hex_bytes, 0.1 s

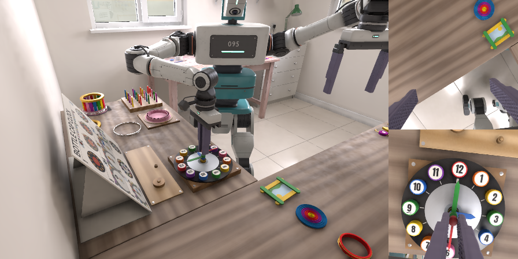R 37 458 668, 0 100 0, -46 0 89, 15. L 476 221 655, 0 100 0, -100 0 -10, 128. Base. Camera 537, 0 49 87, 100 -1 0

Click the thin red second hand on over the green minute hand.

7F87FD82B800800800F07800800800800800800000800800800
